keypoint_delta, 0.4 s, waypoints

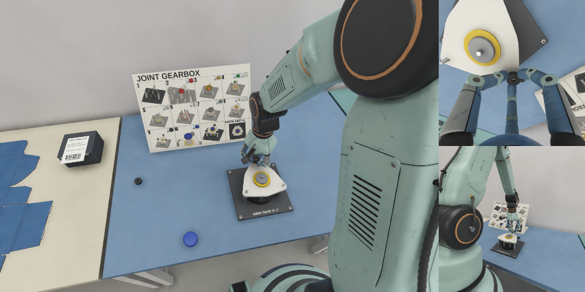R 127 599 393, 4 100 2, -43 0 90, 20, tips 0 -15 146, 17 10 146, -16 10 146. Base. Camera 700, 0 80 60, 100 0 0

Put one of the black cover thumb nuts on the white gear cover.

R497501504473500504529500477t501508496i487494494m512494494 B500500500
